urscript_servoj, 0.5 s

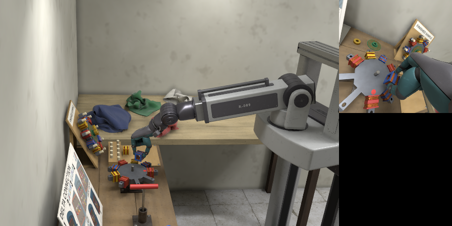R joints 21 76 11 -21 -44 35, 586 -238 135, 0 -2 -100, 72 -70 1, 8, tips 16 27 122, 16 68 123, 7 32 70, -8 28 64, -17 31 57. Torso joints 715. Base. Camera 1131 1182 986, -39 -83 -40, -91 40 7
servoj([0.3596, 1.3349, 0.011, -0.3746, -0.7623, 0.6032])
rq_move(232)
set_thumb([0.016, 0.027, 0.122])
set_index([0.016, 0.068, 0.123])
set_middle([0.007, 0.032, 0.070])
set_ring([-0.008, 0.028, 0.064])
set_little([-0.017, 0.031, 0.057])
set_torso([0.715])
set_base([0.000, 0.000, 0.0000])

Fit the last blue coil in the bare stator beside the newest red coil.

servoj([0.2146, 1.3106, 0.006, -0.1840, -0.6758, 0.2895])
rq_move(255)
set_thumb([0.017, 0.039, 0.119])
set_index([0.016, 0.056, 0.120])
set_ring([-0.008, 0.029, 0.062])
set_little([-0.016, 0.031, 0.058])
